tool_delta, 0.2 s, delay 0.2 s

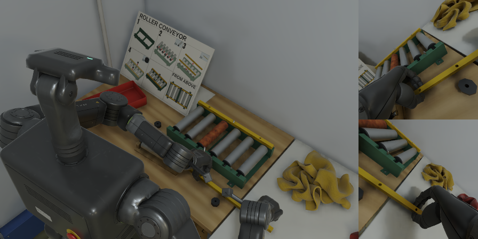R 266 1010 513, 0 100 0, 67 0 75, 15, tips 16 31 124, 23 61 126, 7 61 125, -10 42 56, -22 42 51. L 88 1010 677, 1 100 0, -67 1 -74, 15, tips 15 -31 124, 24 -61 126, 6 -61 126, -10 -42 56, -22 -41 51. Base. Camera 1026, 1 73 68, 100 -1 0

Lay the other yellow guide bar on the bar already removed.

R501501468500500501510t500496500i500506499m500505500r500499506l501497507 L500499467500500500509t500504500i500495500m500495500r500501506l501503506
